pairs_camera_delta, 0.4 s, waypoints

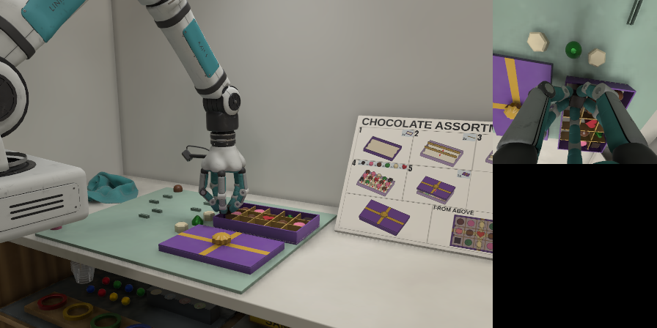R -52 100 1123, 2 98 22, 97 -7 24, 25, tips 0 -19 146, 18 -6 147, 13 19 146, -12 16 147, -17 -6 146. Base. Camera 401, -1 -98 -21

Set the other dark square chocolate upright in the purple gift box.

position x=-1 y=+5 z=+2 rotation rx=-0.2 ry=-1.0 rz=-0.3 grip=-15 thumb thumb_x=+0 thumb_y=+6 thumb_z=-3 index index_x=-13 index_y=+5 index_z=-7 middle middle_x=-6 middle_y=-10 middle_z=-5 ring ring_x=+8 ring_y=-10 ring_z=-6 little little_x=+8 little_y=+5 little_z=-4 | base forward=+0 left=+0 turn_left=+0.0
